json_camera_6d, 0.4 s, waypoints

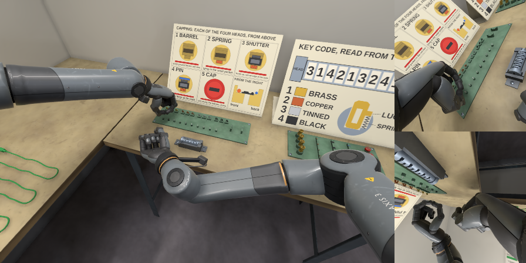R -142 -18 579, -29 -92 26, -59 38 71, 0, tips 38 63 102, 25 42 64, 6 40 65, -13 37 59. L -117 -69 696, 0 69 72, -74 48 -46, 0, tips 17 -38 107, 24 -50 109, 6 -44 67, -13 -41 59. Base. Head 6 46. Camera 1322, 0 -69 -72
{"right": {"position": [-0.142, -0.018, 0.579], "rotation": [0.754, -0.054, 0.655, -0.590, 0.382, 0.711], "gripper": 0.000, "thumb": [0.038, 0.063, 0.102], "index": [0.025, 0.042, 0.064], "middle": [0.006, 0.040, 0.065], "ring": [-0.013, 0.037, 0.059]}, "left": {"position": [-0.117, -0.069, 0.696], "rotation": [0.669, 0.535, -0.515, -0.743, 0.482, -0.464], "gripper": 0.000, "thumb": [0.017, -0.038, 0.107], "index": [0.024, -0.050, 0.109], "middle": [0.006, -0.044, 0.067], "ring": [-0.013, -0.041, 0.059]}, "base": [0.000, 0.000, 0.000], "head": [0.100, 0.804]}

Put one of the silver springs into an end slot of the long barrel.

{"right": {"position": [-0.142, -0.018, 0.579], "rotation": [0.754, -0.053, 0.655, -0.591, 0.382, 0.711], "gripper": 0.000, "thumb": [0.037, 0.064, 0.102], "index": [0.025, 0.042, 0.064], "middle": [0.006, 0.040, 0.065], "ring": [-0.013, 0.037, 0.060]}, "left": {"position": [-0.056, -0.021, 0.648], "rotation": [0.669, 0.534, -0.517, -0.743, 0.480, -0.465], "gripper": 0.000, "thumb": [0.018, -0.041, 0.106], "index": [0.024, -0.047, 0.107], "middle": [0.006, -0.044, 0.066], "ring": [-0.013, -0.041, 0.059]}, "base": [0.000, 0.000, 0.000], "head": [0.100, 0.804]}
